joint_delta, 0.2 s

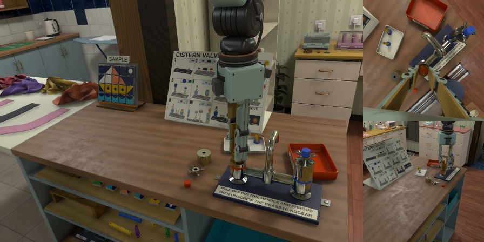R joints 12 41 110 1 29 -139, 744 -145 981, 0 1 -100, -80 -59 0, 33. Torso joints 220. Camera 141 -331 1399, 77 45 -46, 46 -88 -10

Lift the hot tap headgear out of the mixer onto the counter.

R500500503499493302490
